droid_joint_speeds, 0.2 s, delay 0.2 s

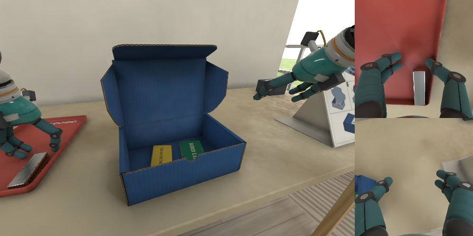R joints 34 78 -28 122 42 -64 149, 519 -355 943, 70 -4 -71, -6 -100 0, 91, tips 0 -54 146, 12 54 146, -12 53 147. L joints 71 57 -68 82 -106 72 -46, 563 275 823, 17 1 -98, 3 -100 -1, 51, tips 0 34 145, 12 -34 146, -12 -34 147. Torso joints 475. Base. Head -11 26. Camera 198 -17 1059, 88 -17 -44, -19 -98 0

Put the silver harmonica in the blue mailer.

[0.00, 0.00, 0.00, -0.01, 0.00, 0.00, -0.01, 0.28, 0.000, 0.000, 0.000, 0.000, 0.000, 0.000, 0.000, 0.000, 0.000, -0.07, 0.13, 0.00, 0.31, -0.06, 0.02, 0.26, 0.58, 0.000, 0.000, 0.000, 0.000, 0.000, 0.000, 0.000, 0.000, 0.000, 0.000, 0.000, 0.000, 0.00, 0.00, 0.00]
